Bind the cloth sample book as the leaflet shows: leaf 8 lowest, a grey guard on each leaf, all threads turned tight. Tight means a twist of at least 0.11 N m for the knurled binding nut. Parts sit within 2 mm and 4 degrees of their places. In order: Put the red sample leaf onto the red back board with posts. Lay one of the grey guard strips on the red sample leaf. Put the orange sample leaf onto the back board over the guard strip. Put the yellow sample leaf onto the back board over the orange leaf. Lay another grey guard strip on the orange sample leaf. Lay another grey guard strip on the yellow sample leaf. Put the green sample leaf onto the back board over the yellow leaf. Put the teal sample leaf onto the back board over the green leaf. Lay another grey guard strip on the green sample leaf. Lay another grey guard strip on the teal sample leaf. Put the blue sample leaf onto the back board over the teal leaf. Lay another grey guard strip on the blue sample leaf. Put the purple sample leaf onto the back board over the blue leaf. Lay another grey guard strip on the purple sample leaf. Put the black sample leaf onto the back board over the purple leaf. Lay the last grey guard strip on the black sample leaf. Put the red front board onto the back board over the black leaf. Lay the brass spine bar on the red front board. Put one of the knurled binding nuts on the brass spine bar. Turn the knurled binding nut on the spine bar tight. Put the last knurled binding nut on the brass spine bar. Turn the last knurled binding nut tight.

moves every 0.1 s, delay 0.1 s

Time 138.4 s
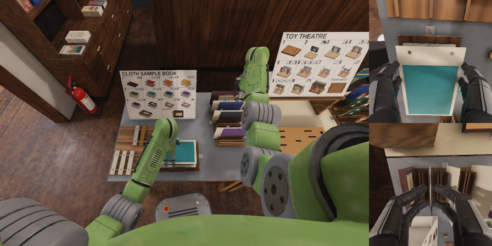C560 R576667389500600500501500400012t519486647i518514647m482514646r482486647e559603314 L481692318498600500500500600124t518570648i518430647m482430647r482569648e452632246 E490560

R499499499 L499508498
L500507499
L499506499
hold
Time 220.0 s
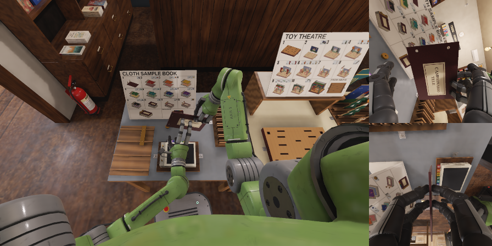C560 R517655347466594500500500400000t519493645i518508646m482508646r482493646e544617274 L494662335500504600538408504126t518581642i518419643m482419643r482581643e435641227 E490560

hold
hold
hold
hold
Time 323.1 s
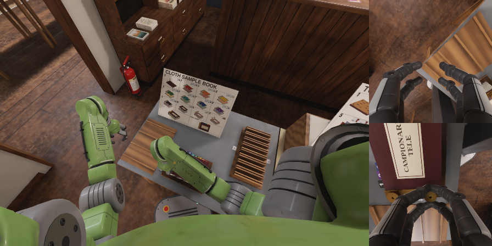C560 R481693299500600500438500421000t519495647i518506647m482505645r482498644e544638255 L416675331500600501595500531034t518525647i518475647m482475647r482525646e441623258 E490560

R501499499500563500500
R501499499500563500500
R501499499500562500500
R500499499500563501500
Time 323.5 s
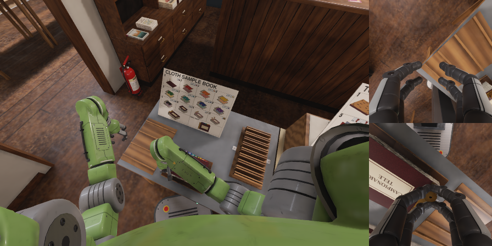C560 R481693299500600500400500498000t519495647i518506647m482505645r482498644e543640255 L416675331500600501595500531034t518525647i518475647m482475647r482525646e441623258 E490560

R500499499500563501500
R501499499500563500500
R501499499500562500500
R500499499500558500500
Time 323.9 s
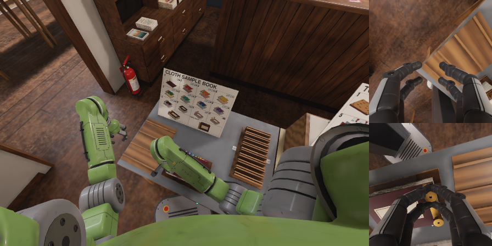C560 R481693299500600500436500576000t519495647i518506647m482505645r482498644e543641256 L416675331500600501595500531034t518525647i518475647m482475647r482525646e441623258 E490560

R500499499500538500500
R500499499500516500500
Rt499513494i500482491m500486493r500511495
Rt499511495i500484493m500489495r500508496
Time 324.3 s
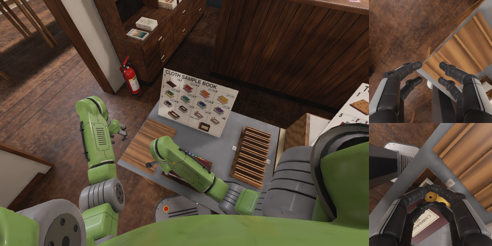C560 R480693299500600500465500594000t519495647i518506647m482505645r482498644e543642256 L416675331500600501595500531034t518525647i518475647m482475647r482525646e441623258 E490560

Rt499510495i500485493
R501499499500497500500t500506497i500490495m500494497r500504498
R501499499500491500500t500497499i500500498m500503500r500495501
R500499499500472500500t500492499i500507499m500508501r500489502
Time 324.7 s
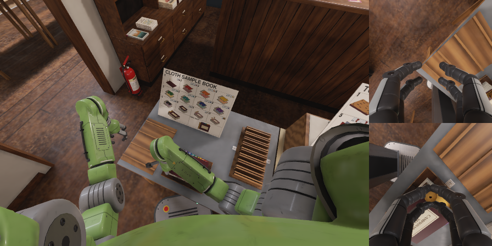C560 R481693299500600500460500592000t519494647i518506647m482505645r482497644e543642256 L416675331500600501595500531034t518525647i518475647m482475647r482525646e441623258 E490560

R500499499500453500500t500492500i500508500m500510502r500488503
R501499499500443500500i500508500m500510501r500489502
R501500499500442500500i500504501m500505501
R501500500500442501500i500501500m500501500r500498500
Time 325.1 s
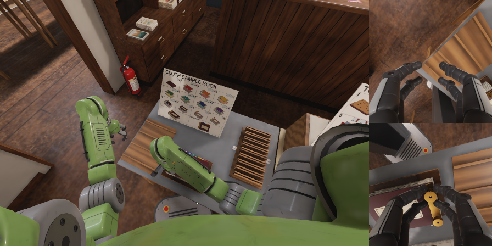C560 R481693299500600500409500542012t519486647i518514646m482515646r482485647e543641256 L416675331500600501595500531034t518525647i518475647m482475647r482525646e441623258 E490560

R501500499500441500500r500501500
R501500499500441500500
R500499499500441500500m500499500
R501500499500441500500
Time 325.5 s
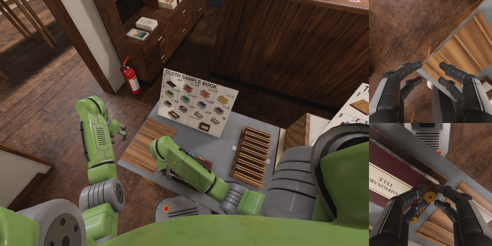C560 R480693299500600500408500461012t519486647i518514646m482515647r482485647e543639256 L416675331500600501595500531034t518525647i518475647m482475647r482525646e441623258 E490560

R501500499500441500500
R500500500500441500500
R500499500500441500500
R501500499500441500500
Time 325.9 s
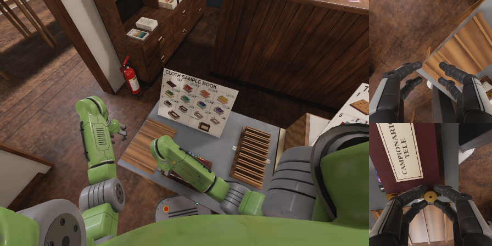C560 R480693300500600500467500406012t519486647i518514646m482514647r482485647e543638256 L416675331500600501595500531034t518525647i518475647m482475647r482525646e441623258 E490560

R501499499500441500500
R501499499500441501500
R501499499500441501500
R501500499501441500500
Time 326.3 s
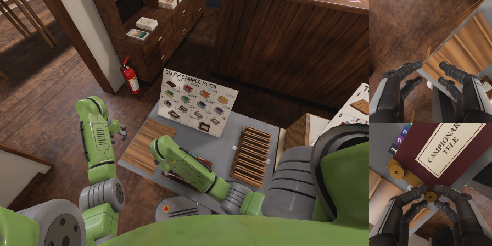C560 R481693300500600499548500412012t519486647i518514646m482514647r482485647e543636255 L416675331500600501595500531034t518525647i518475647m482475647r482525646e441623258 E490560

R500500499501441500500
R500499499500441500500
R501499499500441500500
R501500499500441500500
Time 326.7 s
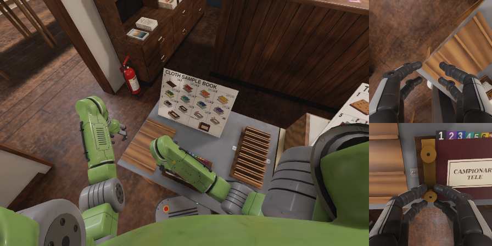C560 R481693299500600500597500477012t519486647i518514646m482514647r482485647e544634255 L416675331500600501595500531034t518525647i518475647m482475647r482525646e441623258 E490560

R501500499500441500500
R501500499500441500500
R500499500500442501500
R500499500500442501500
